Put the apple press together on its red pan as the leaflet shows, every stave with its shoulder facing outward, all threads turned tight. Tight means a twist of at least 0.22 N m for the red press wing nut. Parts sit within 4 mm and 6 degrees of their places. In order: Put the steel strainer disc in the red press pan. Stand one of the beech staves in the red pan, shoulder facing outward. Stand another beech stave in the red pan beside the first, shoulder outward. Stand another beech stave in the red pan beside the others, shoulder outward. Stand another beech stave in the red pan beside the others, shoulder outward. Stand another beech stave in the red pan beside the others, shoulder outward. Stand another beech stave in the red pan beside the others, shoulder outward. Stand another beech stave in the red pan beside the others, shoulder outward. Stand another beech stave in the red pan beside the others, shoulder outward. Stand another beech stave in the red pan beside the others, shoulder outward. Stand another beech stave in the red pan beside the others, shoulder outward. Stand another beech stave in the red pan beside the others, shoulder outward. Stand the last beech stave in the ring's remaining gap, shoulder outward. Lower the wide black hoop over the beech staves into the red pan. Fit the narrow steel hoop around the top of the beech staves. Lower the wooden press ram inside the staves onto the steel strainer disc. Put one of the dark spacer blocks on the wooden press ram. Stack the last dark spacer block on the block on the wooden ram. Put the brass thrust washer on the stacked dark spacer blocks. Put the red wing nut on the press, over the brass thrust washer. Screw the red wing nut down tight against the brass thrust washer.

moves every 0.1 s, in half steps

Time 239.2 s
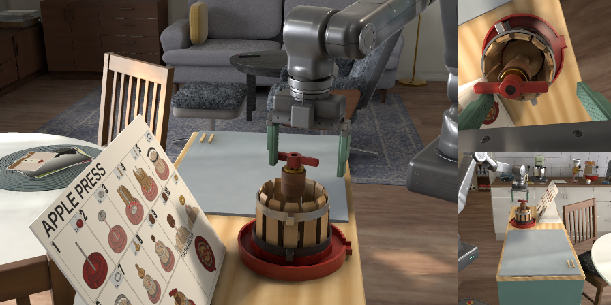C521 R531596477500600500591500458110e600503527

R539498562
R562498540
R573498510
R567500478
R553500451
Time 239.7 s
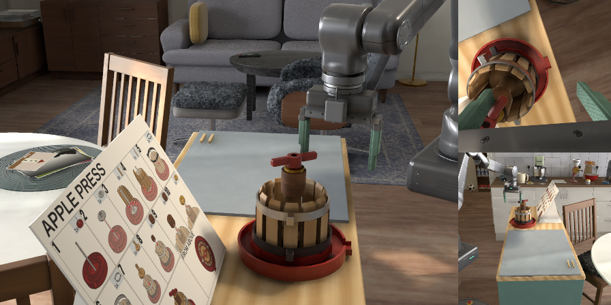C521 R546596480499600500591501458110e609495534

R526500435
R494500430
R462500442
R439500464
R430500496
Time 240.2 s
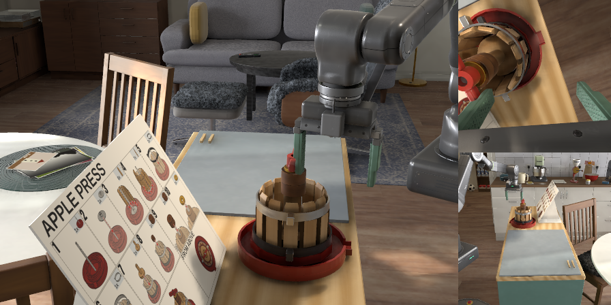C521 R539596465500600501590501457110e605503524

R432498528
R450498553
R475498571
R489498565
R484498539
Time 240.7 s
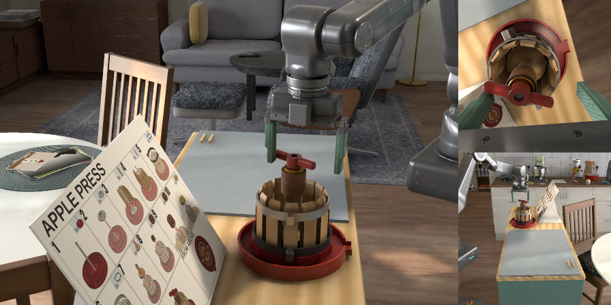C521 R530596479500600500591500458110e600502529

R479500518
R480500512
R487498508
hold
hold
hold
